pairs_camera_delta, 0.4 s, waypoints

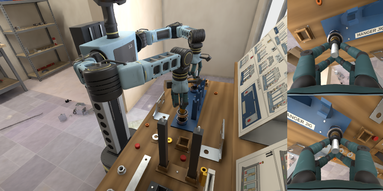R 158 40 680, 9 83 54, 2 55 -84, 21, tips 19 -18 130, 19 19 131, -19 6 126, -19 -6 126. L 298 -127 907, 9 83 55, -69 45 -57, 21, tips 19 18 131, 19 -20 131, -19 -7 127, -19 7 127. Base. Camera 543, -10 -83 -55

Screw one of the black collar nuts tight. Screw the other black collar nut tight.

R: position x=+10 y=-11 z=+14 rotation rx=+6.5 ry=+54.7 rz=+35.5 grip=-15 thumb thumb_x=+0 thumb_y=+12 thumb_z=-4 index index_x=+0 index_y=-19 index_z=-7 middle middle_x=+0 middle_y=-3 middle_z=-1 ring ring_x=+0 ring_y=+3 ring_z=-1 | L: position x=+18 y=-5 z=+3 rotation rx=+5.7 ry=+49.4 rz=+32.8 grip=-15 thumb thumb_x=+0 thumb_y=-7 thumb_z=-2 index index_x=+0 index_y=+12 index_z=-4 middle middle_x=+0 middle_y=-2 middle_z=+1 ring ring_x=+0 ring_y=+2 ring_z=+1
